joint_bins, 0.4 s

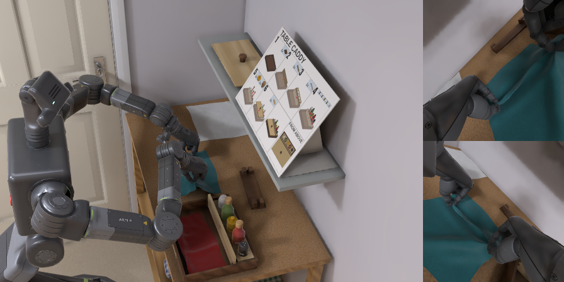R joints 68 7 -73 90 32 -82 62, 511 92 55, -1 4 -100, 97 25 0, 0, tips 16 39 123, 17 53 123, 7 45 63, -10 43 56, -22 42 51. L joints 65 57 -73 100 -126 53 -144, 538 259 16, -1 -3 -100, -97 23 0, 0, tips 15 -37 125, 17 -51 125, 6 -45 63, -10 -43 56, -22 -42 51. Torso joints 255. Base. Camera 142 -1325 1468, 22 73 -64, 96 -28 2

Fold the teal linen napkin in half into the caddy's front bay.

128 128 128 128 128 128 128 2 128 128 128 128 128 128 128 128 128 128 128 128 128 128 128 129 129 129 130 129 130 128 74 127 155 131 125 96 131 128 128 134 128 130 133 128 130 135 128 128 128 128
